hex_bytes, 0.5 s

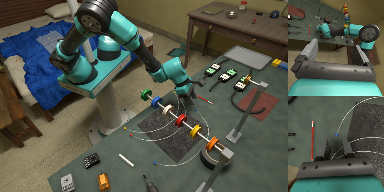R 201 617 585, 47 84 -26, -49 1 -87, 36. L -46 146 889, 33 46 -82, -81 -31 -50, 94. Camera 689, -4 70 71, 100 6 0

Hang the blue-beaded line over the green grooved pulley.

82D8008C27A27FC8B1ADE800800800800800800000
